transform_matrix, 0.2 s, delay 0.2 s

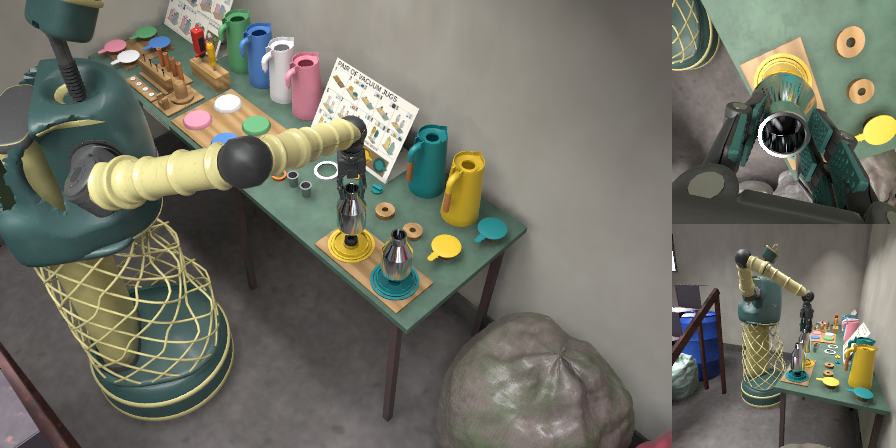R 760 -162 272, 1 0 -100, 99 -14 1, 46. Base. Camera 472 -1505 1665, 12 65 -75, 98 -19 -1
matrix: 0.140 0.990 0.010 0.760 0.990 -0.140 0.003 -0.162 0.005 0.009 -1.000 0.272; gripper: 0.046
base: 0.000 0.000 0.000

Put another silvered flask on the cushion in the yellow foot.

matrix: 0.140 0.990 0.010 0.759 0.990 -0.140 0.003 -0.161 0.005 0.009 -1.000 0.243; gripper: 0.036
